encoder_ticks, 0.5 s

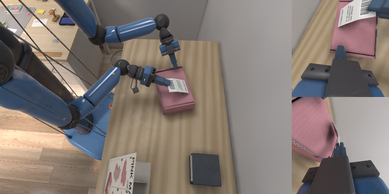R joints -50 -4 96 -72 -68 -17, 500 -17 877, 93 -26 -26, 29 5 96, 0. L joints 4 8 96 38 -85 -86, 551 110 841, 31 -60 -74, -95 -17 -25, 0. Torso joints 659. Base. Camera 430 -447 1591, -4 45 -89, 100 -1 -5
1474,2008,3141,1225,1276,1860,0,2092,2137,3136,2482,1080,1072,0,659,0,0,2048

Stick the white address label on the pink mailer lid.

1463,2004,3073,1198,1285,1935,0,2095,2137,3106,2488,1104,1048,0,659,0,0,2048
